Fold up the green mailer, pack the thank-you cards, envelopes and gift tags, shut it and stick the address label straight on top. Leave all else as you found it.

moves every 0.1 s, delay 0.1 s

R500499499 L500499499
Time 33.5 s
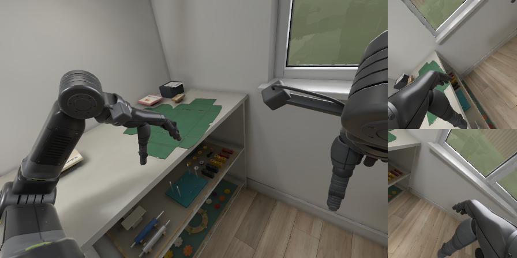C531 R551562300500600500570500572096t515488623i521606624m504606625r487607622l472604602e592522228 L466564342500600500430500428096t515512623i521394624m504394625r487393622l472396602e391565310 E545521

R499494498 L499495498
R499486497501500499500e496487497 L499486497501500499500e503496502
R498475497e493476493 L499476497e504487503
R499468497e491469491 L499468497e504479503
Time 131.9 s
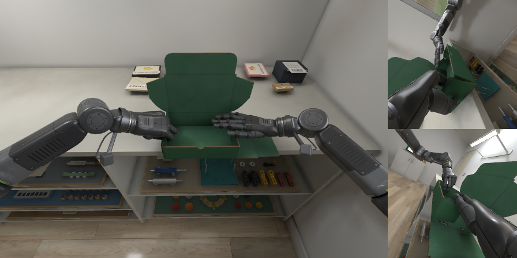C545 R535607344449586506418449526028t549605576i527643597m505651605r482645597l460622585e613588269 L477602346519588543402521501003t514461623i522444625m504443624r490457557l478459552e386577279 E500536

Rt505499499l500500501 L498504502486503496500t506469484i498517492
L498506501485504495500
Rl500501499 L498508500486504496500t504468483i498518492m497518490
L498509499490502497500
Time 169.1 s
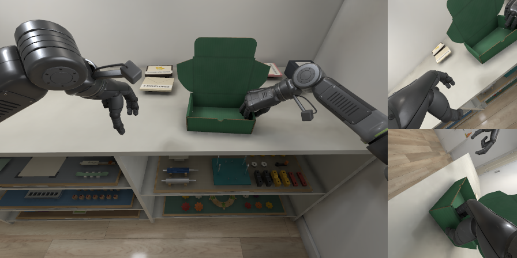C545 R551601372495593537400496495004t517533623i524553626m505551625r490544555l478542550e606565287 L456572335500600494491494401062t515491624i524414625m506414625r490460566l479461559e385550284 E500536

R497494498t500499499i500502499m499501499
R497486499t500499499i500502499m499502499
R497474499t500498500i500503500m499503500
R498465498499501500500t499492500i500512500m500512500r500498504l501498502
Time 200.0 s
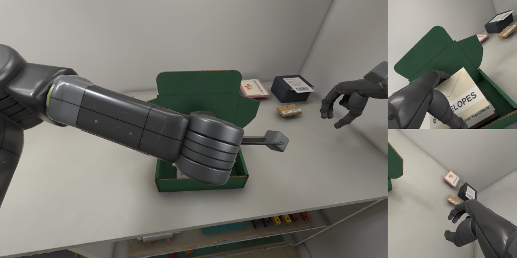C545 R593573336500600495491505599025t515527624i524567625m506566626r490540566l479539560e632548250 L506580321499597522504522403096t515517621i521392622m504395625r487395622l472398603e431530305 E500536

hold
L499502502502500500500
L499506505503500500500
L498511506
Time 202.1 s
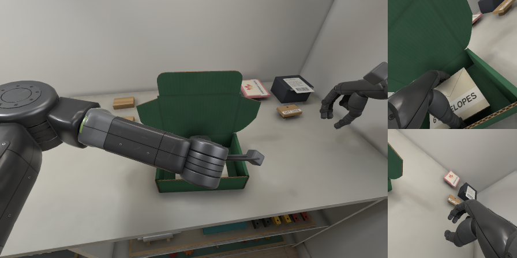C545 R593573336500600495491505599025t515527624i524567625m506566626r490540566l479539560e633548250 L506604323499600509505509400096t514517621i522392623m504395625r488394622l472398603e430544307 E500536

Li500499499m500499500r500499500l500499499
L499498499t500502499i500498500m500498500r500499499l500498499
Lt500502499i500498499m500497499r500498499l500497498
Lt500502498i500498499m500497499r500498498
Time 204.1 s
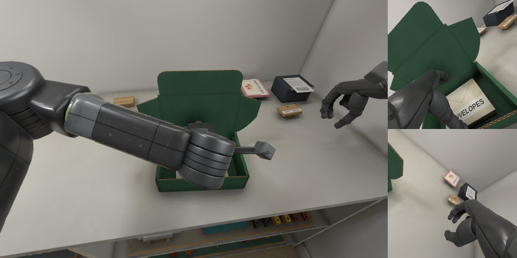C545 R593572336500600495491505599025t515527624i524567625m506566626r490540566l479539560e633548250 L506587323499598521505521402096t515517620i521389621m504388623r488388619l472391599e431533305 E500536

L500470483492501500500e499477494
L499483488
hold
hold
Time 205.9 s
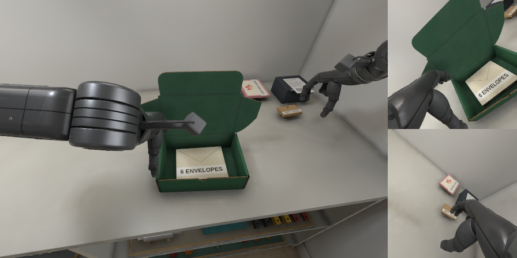C545 R594578362500600497483503599072t515503625i524590625m506591626r490540566l479539560e624550269 L474578316500600500496500400096t515518620i521389621m504388622r488388619l472391599e393533289 E500536

R500507542503496500500 L445496497500505500500
R500506539503497499500 L445496498500505500500
R500506531502498499500 L445494503500504500500
R500506521501498500500 L447493508500503501500e467512450
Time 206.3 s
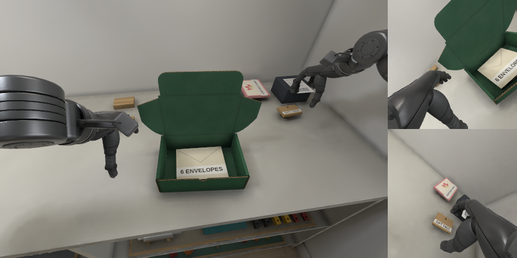C545 R595581376500600499479501598073t515502625i524590625m506591626r490540566l479539560e618551278 L456577315500600500490500400096t515518620i521389621m504388622r488388619l472391599e378538275 E500536

R500506510501499500500 L448492513500502501500e475509455
R500506503e499500501 L452493513500502500500
L467495508
L486498502500501500500
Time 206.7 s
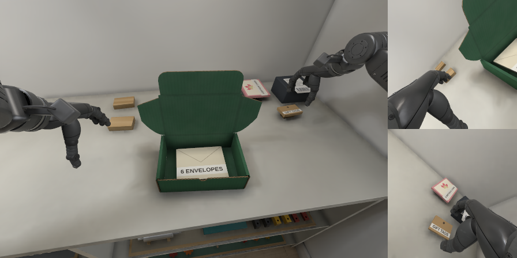C545 R595583380500600499478501597073t515502625i524590625m506591626r490540566l479539560e614551282 L437575320500600500487500401096t515518620i521389621m504388622r488388619l472391599e367542256 E500536

L498499500
L501499500
hold
R500499499
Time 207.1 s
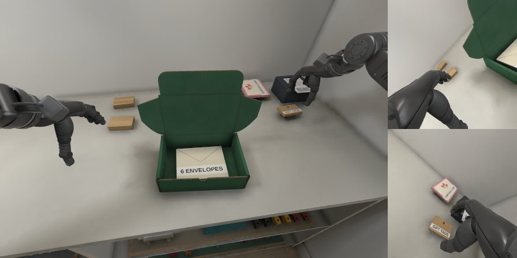C545 R595583380500600500478500598073t515502625i524590625m506591626r490540566l479539560e614550282 L435575321500600500486500401096t515518620i521389621m504388622r488388619l472391599e366543254 E500536

hold
L501499499
hold
L501499499
hold
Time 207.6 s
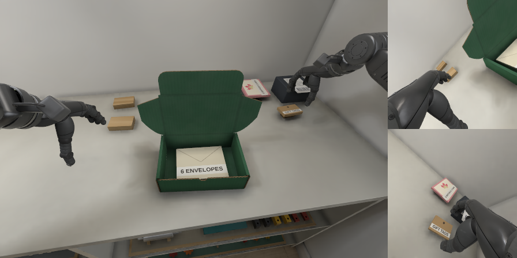C545 R595583380500600500478500598073t515502625i524590625m506591626r490540566l479539560e614551282 L435575321500600500486500401096t515518620i521389621m504388622r488388619l472391599e366543254 E500536

hold
R498511503
R497524507
R497532508500499500500
R498528506
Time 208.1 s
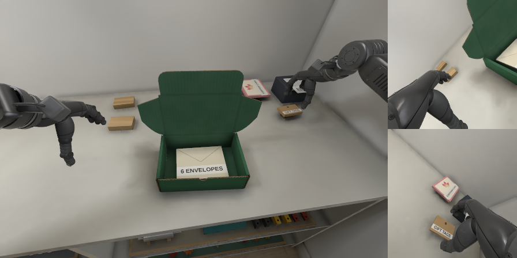C545 R594589382500600500478500598073t515502625i524590625m506591626r490540566l479539560e613552283 L435575321500600500486500401096t515518620i521389621m504388622r488388619l472391599e367543254 E500536

R499524502
R500522500
R500519499
R500514499
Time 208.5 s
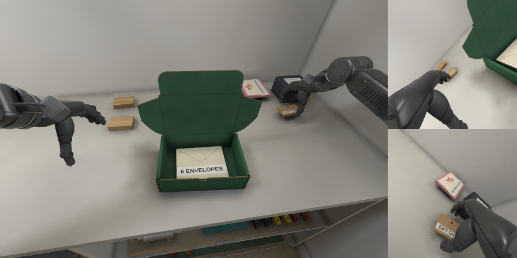C545 R594599383500600500477500597073t515502625i524590625m506591626r490540566l479539560e612557283 L435575321500600500486500401096t515518620i521389621m504388622r488388619l472391599e367543254 E500536

R499508499
hold
R500499499
hold
hold
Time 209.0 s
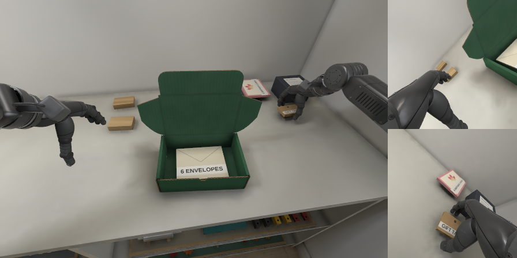C545 R594602383500600500477500597073t515502625i524590625m506591626r490540566l479539560e612559283 L435575321500600500486500401096t515518620i521389621m504388622r488388619l472391599e367543254 E500536

Rt500505500i500494500m500495500
Rt500511500i500488500m500489500
Rt500511500i500488500m500488500
Rt500510500i500488500m500488500
Rt500510500i500495500m500494500
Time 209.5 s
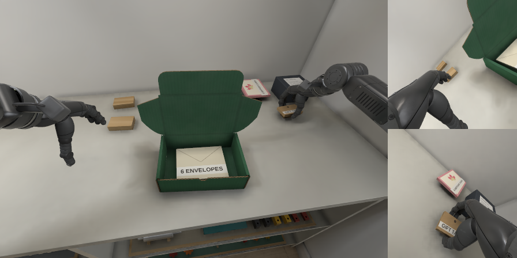C545 R594602383500600500477500597051t515513625i524578625m506579626r490540566l479539560e612559283 L435575321500600500486500401096t515518620i521389621m504388622r488388619l472391599e367543254 E500536

Rt500499500i500501500m500494500
Rt500501500i500499500m500498499
Rt501506499i500495499m500496498r500501498l500501498
Rt501513498i499493499m500495498r500500497l501500497
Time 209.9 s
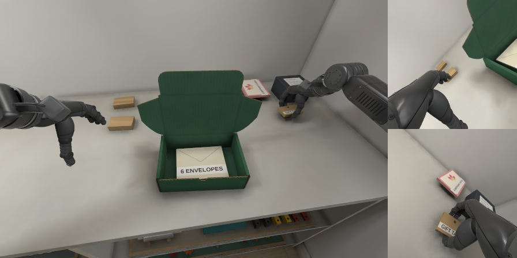C545 R594602383500600500477500597048t515513625i524576625m506575626r490540566l479539559e612559283 L435575321500600500486500401096t515518620i521389621m504388622r488388619l472391599e367543254 E500536

Rt501512498i499495499r500500497l501500497
Rt500513498i499494499m500494499r500500497l501500497
Rt500512499r500500497
Rr500500497l500500498
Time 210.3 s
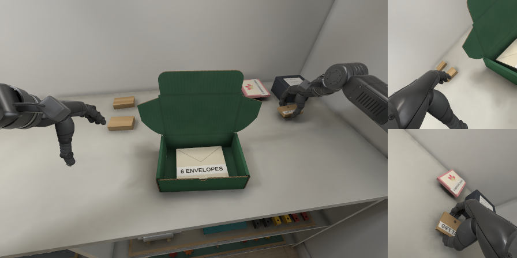C545 R594602383500600500477500597045t515515624i523575625m506575625r490540561l479539555e612559283 L435575321500600500486500401096t515518620i521389621m504388622r488388619l472391599e367543254 E500536

Rr500500497l500500498
hold
Rr500501498l500501498
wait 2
Rr499501498l500501499
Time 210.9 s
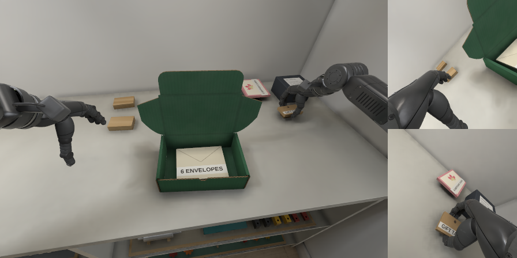C545 R594602383500600500477500597045t515515625i523575625m506575625r490541557l479541552e612559283 L435575321500600500486500401096t515518620i521389621m504388622r488388619l472391599e367543254 E500536

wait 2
R500489499r500502499l500501499
R499479498
R497467492e505484497
R494462484
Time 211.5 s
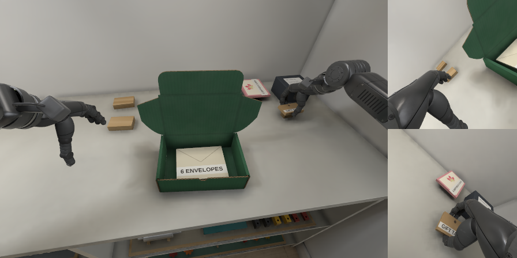C545 R594599383500600500477500597045t515515625i523575625m506575625r490543556l478542551e612558283 L435575321500600500486500401096t515518620i521389621m504388622r488388619l472391599e366543254 E500536

R489461472
R485466462
R482476455500501500500
R481485452500503500500
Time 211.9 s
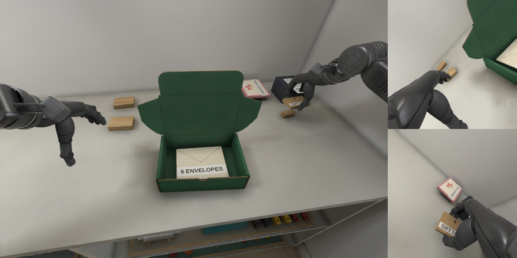C545 R590586374500600500477500597045t515515625i523575625m506575625r490543556l478542551e618552277 L435575321500600500486500401096t515518620i521389621m504388622r488388619l472391599e367543254 E500536

R479493449499504501500
R479497448499504501500
R478499447499504500500e516496472
R478499447499504500500
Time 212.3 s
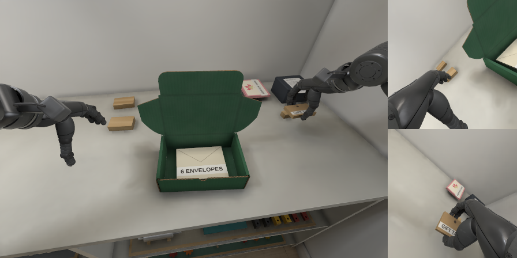C545 R582582356500600500482500598045t515515625i523575625m506575625r490543556l478542551e626552266 L435575321500600500486500401096t515518620i521389621m504388622r488388619l472391599e367543254 E500536

R478499447500504500500
R478500447499504501500
R478500448499504500500
R476500452499504500500
